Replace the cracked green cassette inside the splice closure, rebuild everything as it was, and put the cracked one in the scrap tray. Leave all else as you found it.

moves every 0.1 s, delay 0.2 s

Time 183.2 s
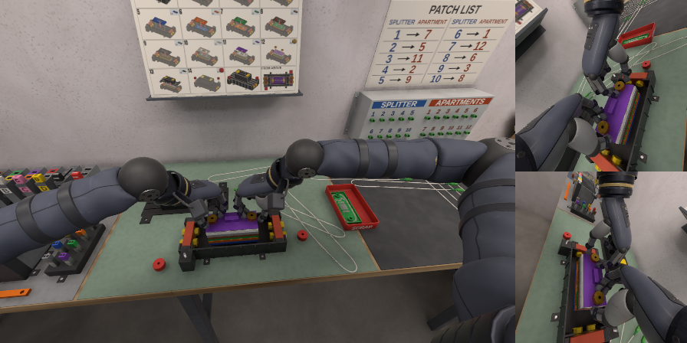C538 R496603338501600500406501534028t515526624i524568625m506568625r490540562l478540556e598551322 L470603336500600500450500414028t515475624i524432625m506431625r490460562l478460555e388564276 E480539

R500499501500456500500t500505500i500495500m500496500 L501500500500457501500t500496500i500504500m500505500
R499500500500452500500m500496500 L500500501499452501500t500496500
R499500500500464501500t500504500i500495500m500495500 L500500500499463501500t500496500i500504500m500505500e528492519
R500500500500483500500t500504500i500501500m500495500 L500501499499483501500t500496500i500504500m500504500e515488510
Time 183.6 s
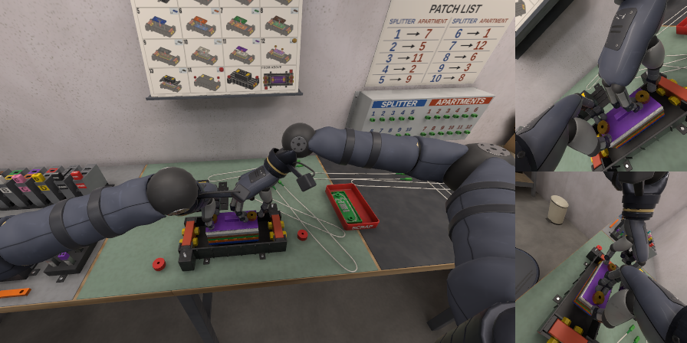C538 R496602339500600500407501464023t515528624i524566625m506566625r490540566l478539559e590556327 L471602336501600500519500402023t515472624i524434625m506434625r490460566l479461559e401566285 E480539

R501499499501510499500t500504499i500497499m500499499r500500499 L500500499500510501500t500499500i500499500m500501500
R501500499501536500500t501510497i499493498m500496498r500500497l501501498 L500500499500536500500t500493498i499502499m500503498r500500498l500500499
R501500499500547500500t502516494i499490497m500493496l501501497 L500500499500546500500t501488496i499505498m499505497r500500497l501500497
R500499499500546501500m500492497r500500497 L500500499500545500500t501483495i499507498m499508497
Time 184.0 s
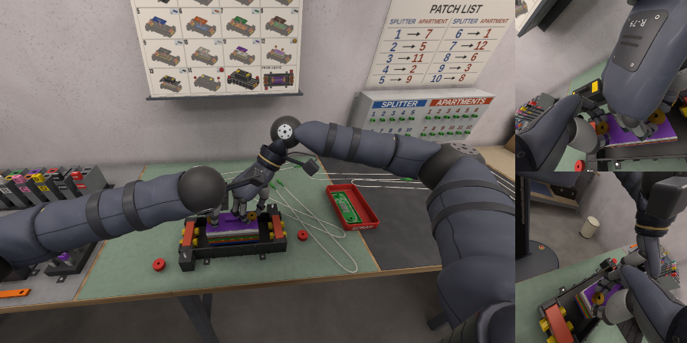C538 R496603339501600500410501456019t514531624i524565625m506564625r490540566l478539559e592557325 L471603336500600500527500404020t516471625i524436625m506436626r490460566l479461559e399563284 E480539

R500499499500543501500t503516495i498490497m499491496r500500497l501500497 L500500500500543500500i499508498m500508497r500500497
R500499499500542501500m499491497r500500497 L499499500500541500500t500490497i499505499m500506498r500500497l501499498
R500499499500541500500r500500497l500500498 L499499500500541499500t499490497l501500498
R500499499500542500500m500492497r500500497l500500498 L500500500500542499500t499487496i499507498m500507497r500500497l500500498
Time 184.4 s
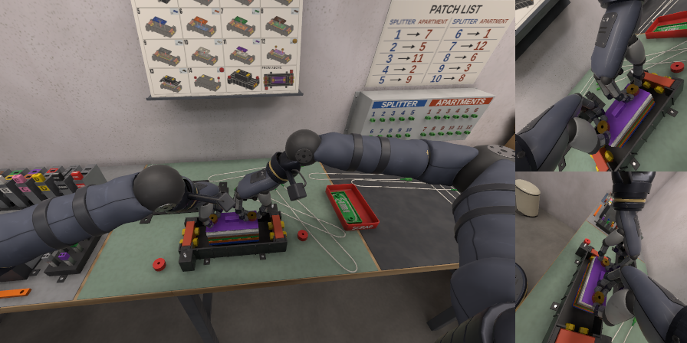C538 R496603339500600500403501522016t514532623i524564625m506563624r490540562l479539556e598554321 L470603336499600500461499408016t516468624i524437625m506437625r490460563l479461556e389564276 E480539

R499499500501544500500 L500500501500543500500t499485495m500508497l500500498
R499499500501545500500i499490497r500501497l500501498 L500500501500545500500t500484495i499508498r500499497l500500498
R499499500500547501500 L500499501500547500500l500499498
R499499500500548501500 L500500501500549500500t499484495r500499498
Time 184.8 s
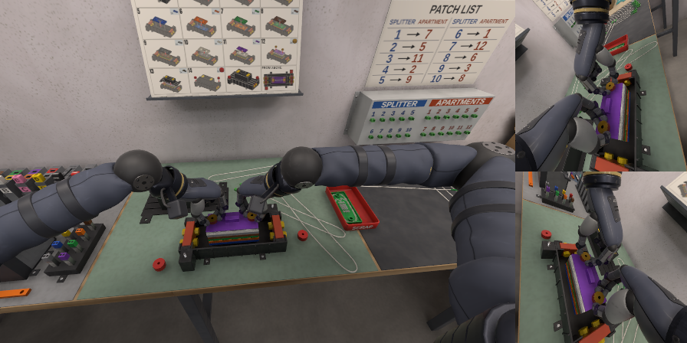C538 R496603338501600500429500571016t515532624i523564625m506563625r491540559l479540554e594554324 L470603336500600499418499442016t516469624i524437625m506437625r490460560l479461554e388565275 E480539

R499499500500551500500r499501499l500501499e448498522 L500500501500551500500r500499498
R499499500500551499500t503513496i499493498m500494498e445484518 L500499500500550500500t499487496i499506498m500506498e536493526
R499499501500534499500t501505498i499497499m500498499r500501500e463480510 L500499500500535500500t500495499i500502499m500502499r499500500
R499499501500515499500t500499500i500501500m500501500r501499500l500499501e484484504 L500499500500516500500t500501500i500499500m500499500r500501501
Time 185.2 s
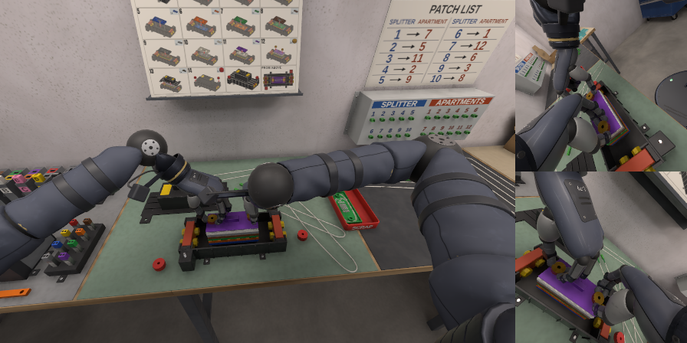C538 R495602338499600500495500600016t515532624i524563625m506562625r490541557l478541552e576554333 L470602336500600500401500511016t516468624i524437625m506438625r490459557l479460552e398568283 E480539

Rt501499500i500503500m500502500 Lt500502500i500498500m500498500
Rt501498500i500504500m500504500 Lt499503500i500497500m500497500
Rt501498500i500504500m500504500 L500500500t499503500i500496500m500496500
R500500500
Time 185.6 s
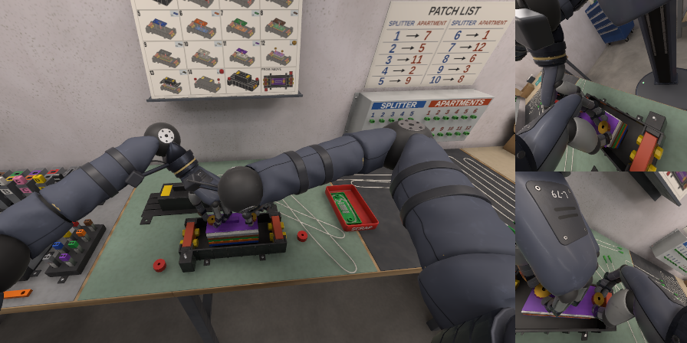C538 R495603338500600501526500596020t514529624i524564625m506564625r491540557l478540552e566549335 L470603336501600500409501542020t517471624i524436625m506436625r490459558l479460552e405566287 E480539

Lt499502500r500500502l500501502
R500500500500498500500 L500500500500498500500t499502500r500500503l500501504
R500500500500481500500t500499500r500500501l501500501e519491495 L500500500500480501500r500500503
R501501500500460500500r499500503 L499501499500460501500t500501500e467500480
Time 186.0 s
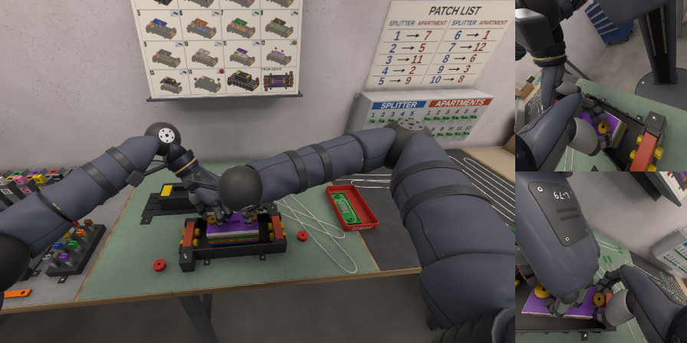C538 R495603338500600500526500597026t514527624i524568625m506567625r491540557l478540553e566549335 L470603336500600500409500542026t516473624i524432625m506432625r490459558l479460552e405566287 E480539

R501500499500451500500l500500502 L500500498500451500500m500499500r500500501
R502499498500449500500t500499500m500501500r499500503l500500503 L501499498500450500500
R502500499500451500500r500500504l500500503e545503478 L501500499500452500500r500500502l501500502
R501500501500454501500r500500504l500500503 L501500500500455499500t499501500
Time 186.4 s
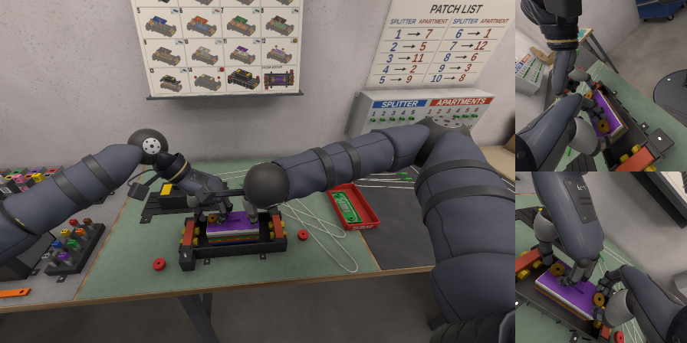C538 R495602339500600500478500598027t514526624i524568625m506567625r490540559l479540554e580546331 L470602337499600500400499494028t516474624i524432625m506432625r490459561l478461556e394565281 E480539

R500499501499457501500i500501500r500501503 L500500499500457499500r500501503e493502493
R500500500499459501500r500500502l500500502 L500500499500459500500m501499500r500500502l500500502e503522499
R500500501500461501500r500500502 L500500500500460500500i500499500r500500502e511530504
R500500502500461501500 L500500501500461500500
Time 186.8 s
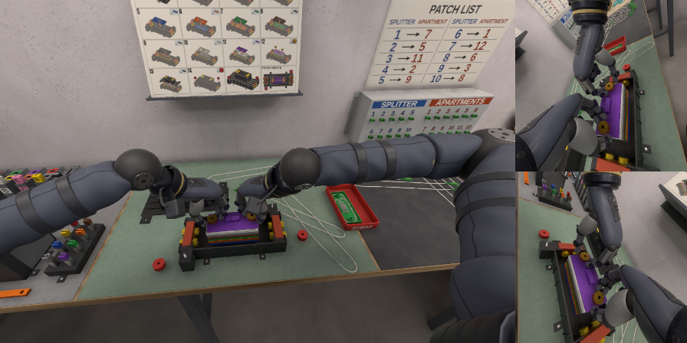C538 R496603338501600500420501560028t514525624i524568625m506568625r490540564l478540557e596548323 L470603336500600500427499432028t515475624i524432625m506432625r490460563l479461558e387563275 E480539

R500499501500461500500l501499501 L501500501500461500500r500500501l500500501
R500500500500460500500t501503500i500497500m500497500r500500501e490516508 L501500501500460501500t500496500i500504500m500504500
R500500500500455500500t501504500i500496500m500496500e481526512 L500500500500455501500t500495500
R500500501500454501500m500496500 L500500500499453501500i500505500m500505500e534496524
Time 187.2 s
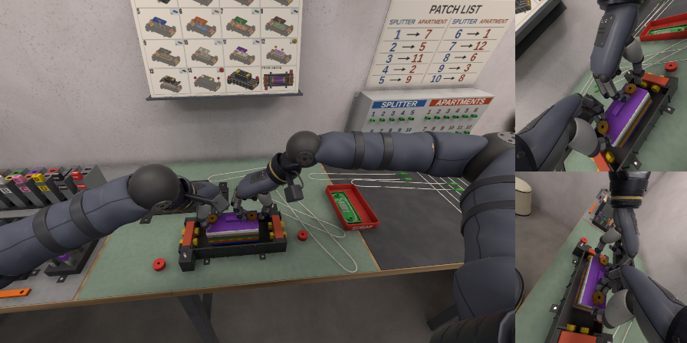C538 R496602339501600500400501498028t514525624i524569625m506568625r490540566l478540559e596551323 L471603336501600500484500401029t515475624i524431625m507431625r490460565l479461559e395570280 E480539

R500500500500468501500t500503500i500496500m500501500 L500500501499468501500t500496500i500505500m500505500e524490517
R500500499500490500500t500503500i500498500 L500500500500490501500t500496500m500502500
R500500498500517499500t500503500i499500500 L500500498500517501500t500497499i499501499e486493493
R500500499500539499500t500501500i499499500m500498500 L500500498499538500500t501490497i499503499m499503498r500500498l500500498
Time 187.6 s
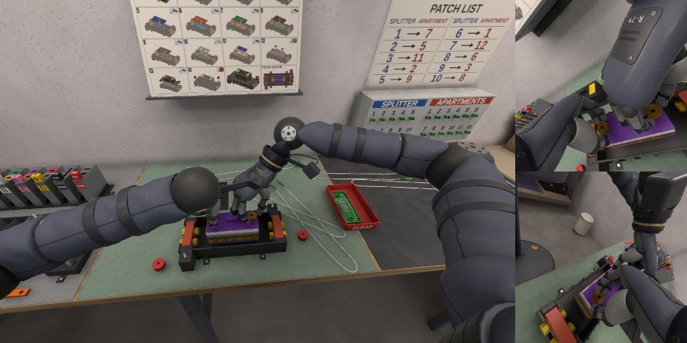C539 R496603339499600500414499449021t515529624i524566625m506565625r490540566l479539559e589556327 L471603336501600500536500407020t515471624i524436625m507436625r490460566l479461560e404569286 E480539

R500500499501545500500t501505498i499496499m500495499r500500498l500500498 L499500499499545500500t501484495i498506498m499508497r500500497l501500497e470505478
R500499500501542501500t501507498r500500497 L499500500500543500500t500484495i499508498m499508497
R500499500500541501500t501509497i499494498m500494498l501500497 L499500500500541499500t500484495i499509497m500510496r500500497l501499497
R500499500500541501500t501510497r500500497 L499500501500541499500r499500497
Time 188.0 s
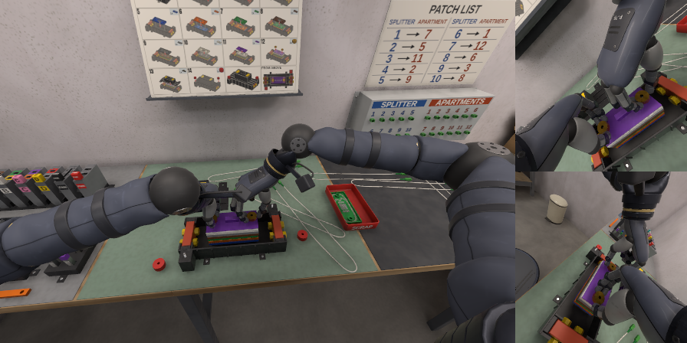C538 R496603339501600500400501491019t515531624i524565625m506566625r490540566l479539559e595554323 L471603336500600499493499400017t516468624i524437625m506436625r491460564l479461558e395568281 E480539

R500499500500540500500t501511497i499493498m499494498r500500497l501501498e496502503 L499500501500541499500t499484495l500500498
R500499500500542500500t501513496i499492498m499493497l500500498 L499499501500542499500r500500497l500500498
R499499501500545500500t501514495m500492497r500500497l500500498 L499499501500544500500
R499499501500547500500l500500498 L499500501500547500500r500499497l500499498
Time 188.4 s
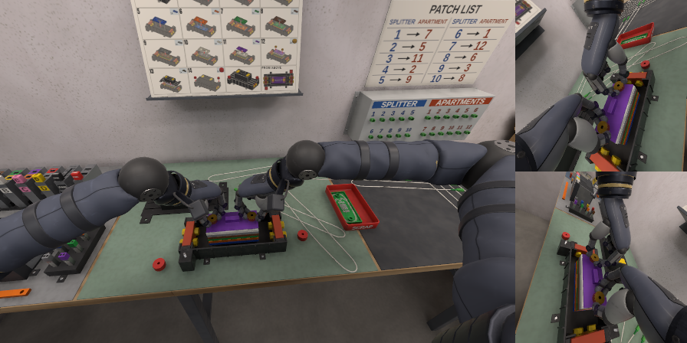C538 R496602338500600500413500549017t515533623i524565625m506565625r490540562l479539556e598552322 L470602336500600500437499423016t517468624i524439625m506437625r490460561l479460555e388569275 E480539

R499499501500548500500t502515495i498491497r500501497l500501498 L499500502500549499500
R499499501500550500500l500501498e451499523 L499499502499550499500
R499499501500552500500r500501498l500501498 L500499502500552499500t498484495r500499499l500499498
R500499501500545500500t501510498i499495499m500496499l500500499e452479513 L500499502500546499500t499490497i499505499m500505498l500500499e532491522
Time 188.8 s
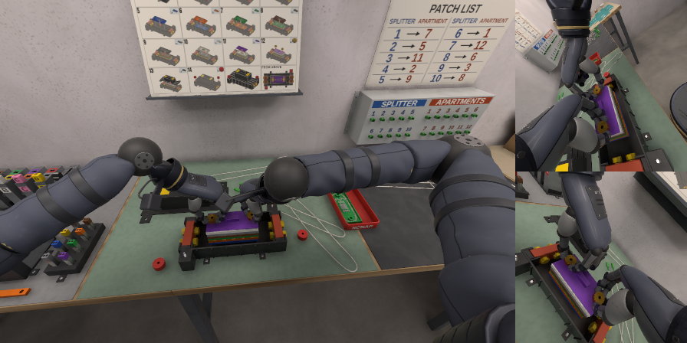C538 R495602338500600500465500594016t515533623i524564625m506564624r490540559l479540553e585553329 L470602336499600500402499481016t517468624i524439625m506437625r490459558l478460553e393570279 E480539

R500499501500526499500t500502500i500499500m500499500r500500501l500500501e471473506 L500499501500527499500t500498500i500501500m500501500r500500501l500500501
R501499501500502499500t501499500i500502500m500501500r500499501e495478499 L501499501500502500500t500501500i500499500m500499500r500501501
R501500501500474499500t501498499i500503500m500503500e526487493 L501500501500474500500t500503500i500498500m500498500l500500501
R501500500499455500500t501498499i500504500m500504500 L500500500500455500500t499503500i500497500m500497500
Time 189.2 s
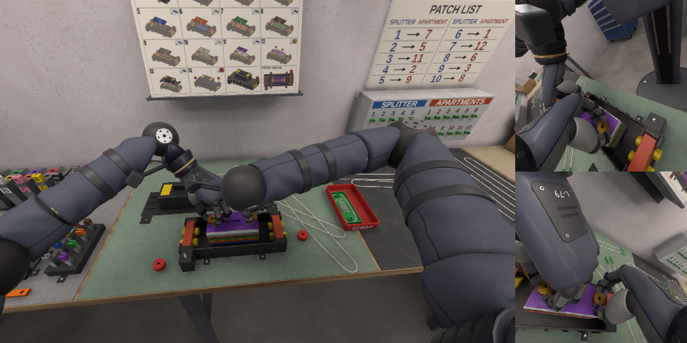C538 R495603338499600500524500597017t514531624i524563625m506564625r491541557l478541552e567548335 L470603336500600500409500540017t517468624i524438625m507436625r490458557l478459552e405568287 E480539

R501500499499450500500m500503500 L500500499500450500500t500503500i500497500m500497500e466498476
R501500500500450500500m500501500 L501500499500451500500
R502500500500452500500 L501500499500453499500t500502500l501500501
R501500501500455501500t499499500r500500502l500499502 L500499499500456499500t499502500i499499500m500499500r500500502l500500502
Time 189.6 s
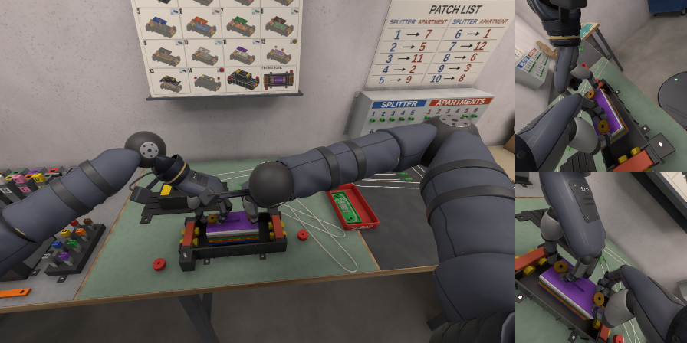C538 R495603338500600500471500596024t515528623i524567625m506567625r491540558l478541553e582546330 L470603337499600500401499486024t517472624i525434625m507433625r490459558l478459553e394568279 E480539

R500500501500457501500t500497501i500501500m500501500r500500503l501498503 L500499499500458499500i499498500r500500506e497510495
R501500500500460501500r500499503l501498503 L500500500500460500500t498501500l501502503e506520501
R500500501499461501500i499501500r500500502l501499503 L500501501500460500500t499501500r500500504l501502503
R500500502499461501500r500500502 L501500501500460500500r500500502l501501504
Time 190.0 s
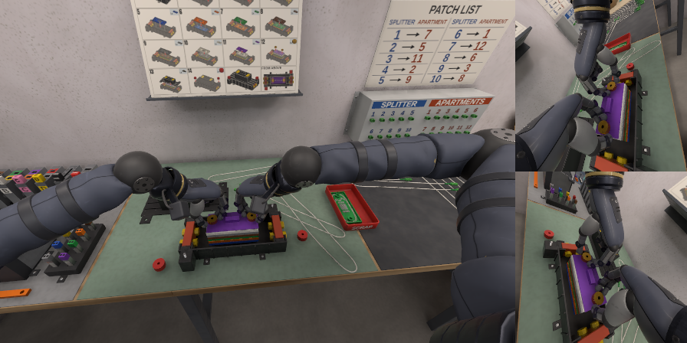C538 R496603338501600500417501555025t515528623i524568625m506567625r491540560l478540555e596548323 L470603336500600500431500428027t516474624i524433625m507432625r490460560l478459554e388568275 E480539

R500500501500461501500t500499500r500500502l500500502 L501500500499461500500r500500502
R500500500500459500500t500505500i500496500m500496500r499501504l500501502e487522510 L501500500499459500500t500495500i500505500m500505500l500500502
R500500500500453500500 L501500500500453501500
R500500500500458500500i500496500m500496500 L500500501500458501500i500505500m500505500e532492522
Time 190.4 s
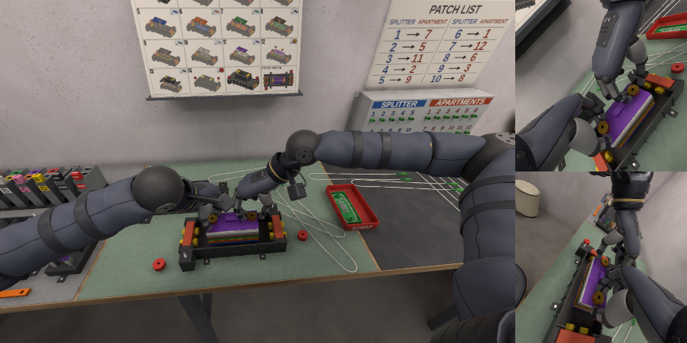C538 R496603339500600500400500500028t515525624i523569625m506568625r491539563l479538558e597549322 L470603336501600500483500401029t515475624i524431625m507431625r490460565l479461558e393571279 E480539

R499499500500476501500t500504500i500495500m500501500l500500501e484507509 L500499500500476501500t500496500i500504500m500504500e516487512
R500500499500501500500t500501500i500498500m500499500 L500500499499501501500t500497499i500501500m500502499
R501501499501527499500t500506498i499496499m500497499r500500498l500500499 L500500499499527500500t501491497i500503499m499504498r500500498l500499498e479495488
R501500499501542500500t501513496i499494498m499493498r500500497l501500497 L500500499500543500500t501487496i499505498m499506497r500500497l501500497e469502479
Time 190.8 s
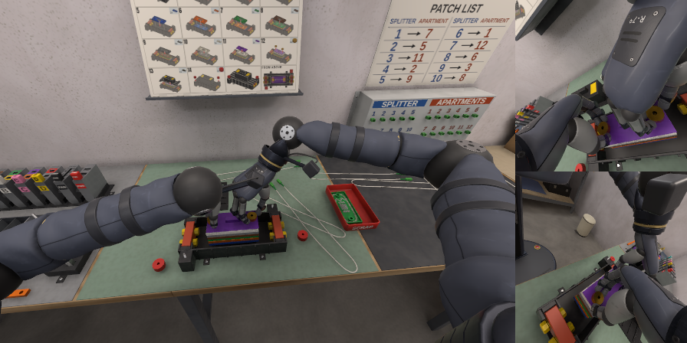C539 R495603339500600500415499448020t515530624i524566626m506565625r490540566l479539559e588556327 L471603336500600500537500407020t515472625i524437625m507436626r490460566l479461559e404569286 E480539

R500499499500544501500t502516495i499491497m499492497 L499500499500544500500t500486496i499506498m500507497l501499497
R500499500500542501500i499491497r500500497l501500497 L499500500500542500500t500485496i499507498m500508497r500500497l501499498
R500499500500541500500t503516495i498490497m500492497r500500497 L499500500500541499500t499485495i499508497r500500497l500500498
R499499499500541500500t502512496i498492498m500494498l500500498 L499499500500541499500t499484495i499509498m500509497l500500498
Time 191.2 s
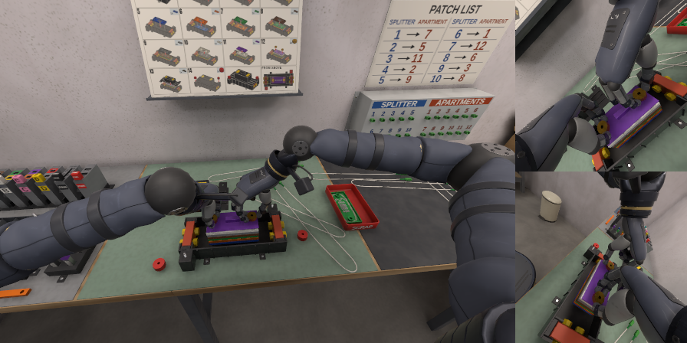C538 R496603339500600500400500504016t514533624i524564625m506563625r490540564l479539557e598553322 L471603336499600499479499402017t517469624i524437625m506437625r490460563l479460556e392569278 E480539

R499499499500541500500r500500497l500500498 L499499501500541499500r500500497l500500498
R499499500500543500500t503514496i499491498m500493498l500501498 L499500501500543499500l500499498
R499499500500545500500t503516495i499490497m500492497r500501497l500501498 L499500501500545499500
R499499500500547500500r500501497l500501498 L499500501500547499500i498508497m499509496r499499498l500499498
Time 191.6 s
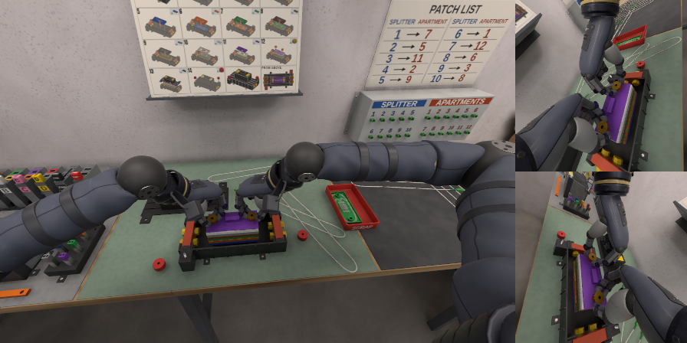C538 R496603338501600500416500555016t514533624i524565625m506563625r490540561l479539555e597552322 L470603336499600500432499427016t516469624i524438625m507437625r491460560l479460554e388569275 E480539

R499500500500549500500m500493497l500501498 L499500501500549500500
R499499501500551500500r500501498 L500500502500551500500
R499499501500552500500t502515495i498492497e445487518 L500499502499552499500t499485496i499507498m500508497r500499499e536492526
R499499501500538499500t501507498i499496499m500497499e459478511 L500499501499539499500t499493498i500503499m500504499
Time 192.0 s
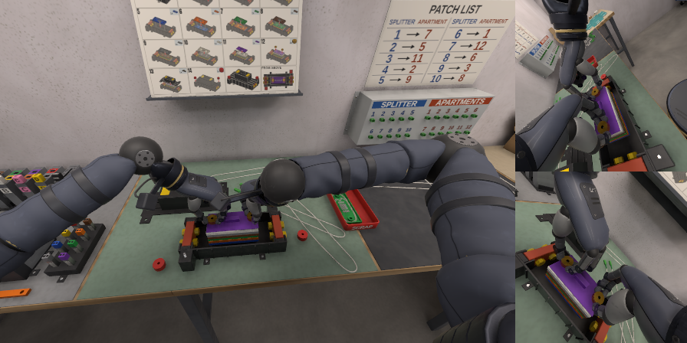C538 R496603338500600500472500596016t515532624i524564625m506563625r490541557l478541552e583553330 L470603336499600500401499488016t516469624i524438625m506437625r490459558l479459552e394571279 E480539

R499499501501518499500t501500500i500501500m500501500r500499501l500500501e478481504 L500499501500519500500t500501500i500499500m500499500r500500501
R500499501500506499500t501499500i500503500m500502500 L501499501500506500500t500502500i500498500m500498500r500501501
Rt501498500i500504500m500503500 Lt500503500i500498500m500497500
Rt501497500i500505500m500504500 Lt499504500i500497500m500496500
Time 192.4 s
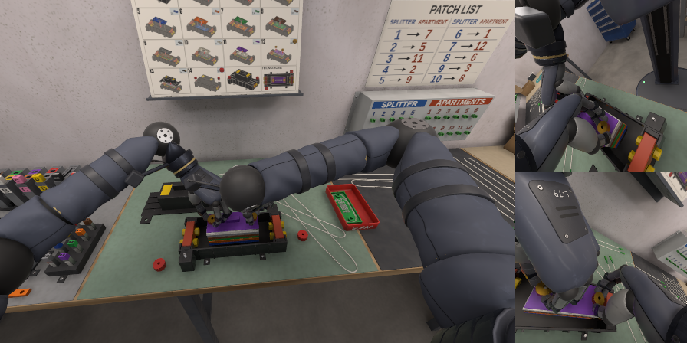C538 R495603338500600501526499597018t513530624i524564625m506563625r490541557l478541552e566547335 L470603336500600500409500542019t517470624i524436625m506436625r490459557l478459552e406568287 E480539

Ri500503500 L500500500i500497500
Li500497500r500500502l500501501
R500500499
R500500499500484500500e515492496 L500500500500484500500l500500502e486500492
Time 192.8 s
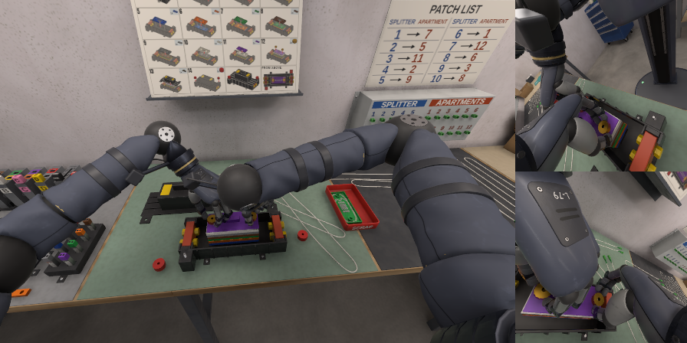C538 R495603338500600500526500596026t514527624i524569625m506567625r490540558l478541552e566547335 L470603336500600500409500543026t516474624i524434625m506433625r490459558l478459552e406568287 E480539

R501501500500463500500t500499500m500501500r500500502l501498503 L500501500500463501500l500500501
R502500500500452500500r500501505l500499503e550497483 L500500498500452501500
R502499499500450500500t501498500r500500505 L501500498500450500500m500498500
R501499500500450500500l500500502 L501500499500451499500
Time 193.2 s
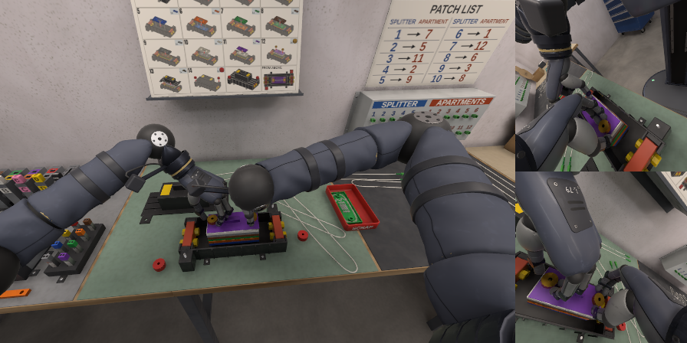C539 R495603338500600500500500600026t514527624i524569625m506568625r490540558l478541553e573545333 L470603337499600500401499517027t516474624i524432625m506433625r490459560l478459553e400568284 E480539

R501500500500452501500r500500502e541503478 L500500500500453499500r500500502l501501502
R501500501500455501500r500500502l501500502 L500500499500455500500r500500503l501502503e494507492
R500499500500459501500r500500502 L501499499500459500500r500500503l501502503e505523498
R500500501500462501500r500500502l500500502 L501500500500461500500t499501500i500499500r500500503l501501502
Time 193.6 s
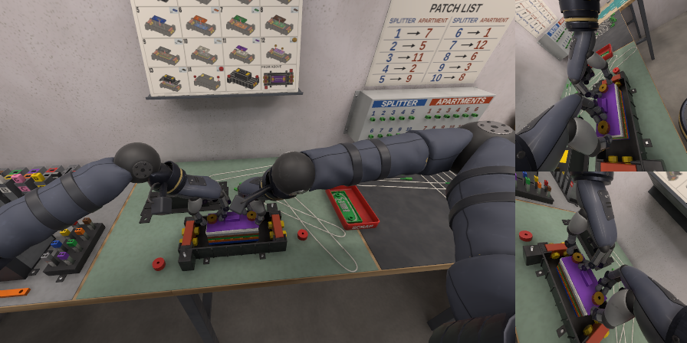C538 R496602338501600500433500574029t515525624i524569625m506568625r490540563l478540556e593545324 L470602336500600500415500447028t516475624i524432625m506431625r490459560l478460554e388566275 E480539

R500500502499463500500r500500502 L500501501500462500500l500500502e512508508
R500499502500462500500 L500500501500462500500r500500502
R500500500500462501500t500501500i500499500m500499500l501499501e493516506 L500500500500462500500t500499500i499502500m500501500r500500502l500499502
R500500500500458500500t500505500i500496500m500496500 L500500500500458501500t500495500i499505500m500504500
